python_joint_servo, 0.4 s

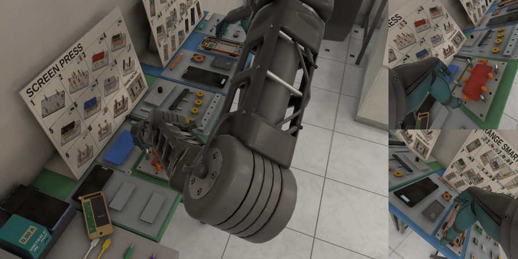R joints -67 -6 23 137 40 -39 -33, 158 -339 91, 0 0 -100, 100 0 0, 96, tips 15 -12 123, 21 106 124, 4 106 125, -13 107 122. L joints 11 75 -67 125 15 -25 37, 303 221 80, 1 -3 -100, -73 68 -2, 42, tips 15 -7 124, 15 -86 125, 7 -43 74, -10 -40 66. Torso joints 565. Base. Camera 83 781 801, 13 -67 -73, -98 -21 2
right.servo_j([-1.162, -0.105, 0.406, 2.383, 0.702, -0.684, -0.580])
right.gripper.move(0.096)
right.move_thumb(0.015, -0.012, 0.123)
right.move_index(0.021, 0.106, 0.124)
right.move_middle(0.004, 0.106, 0.125)
right.move_ring(-0.013, 0.107, 0.122)
left.servo_j([0.195, 1.304, -1.164, 2.187, 0.261, -0.435, 0.646])
left.gripper.move(0.042)
left.move_thumb(0.015, -0.007, 0.124)
left.move_index(0.015, -0.086, 0.125)
left.move_middle(0.007, -0.043, 0.074)
left.move_ring(-0.010, -0.040, 0.066)
torso.move(0.565)
base.move(0.000, 0.000, 0.000)

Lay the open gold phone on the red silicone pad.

right.servo_j([-1.161, -0.105, 0.406, 2.383, 0.700, -0.685, -0.580])
left.servo_j([0.624, 1.347, -1.535, 2.055, 1.103, -0.264, -0.293])
left.move_ring(-0.010, -0.040, 0.065)
